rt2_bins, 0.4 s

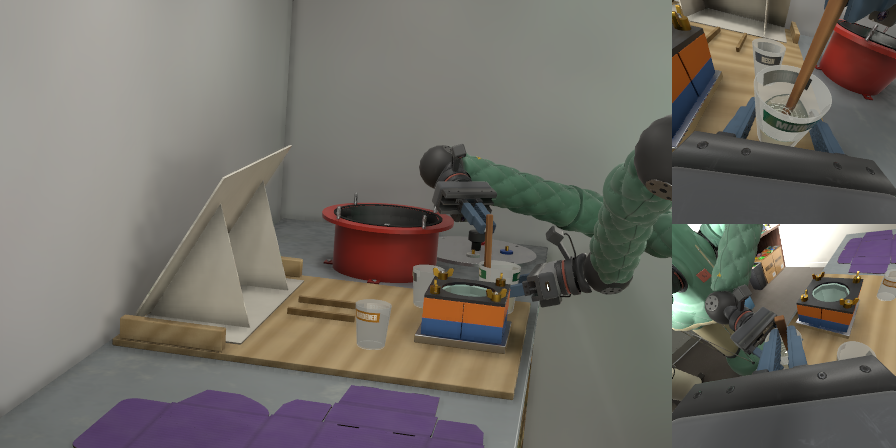R 618 -491 162, -18 91 -37, 98 19 1, 11. L 600 -450 51, 82 -47 -32, -50 -87 0, 68. Base. Camera 1299 1448 576, -20 -96 -21, -98 19 7

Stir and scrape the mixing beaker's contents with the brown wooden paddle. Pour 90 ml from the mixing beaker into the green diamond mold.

0 108 131 128 128 128 128 255 127 129 129 128 128 128 107 128 128 128
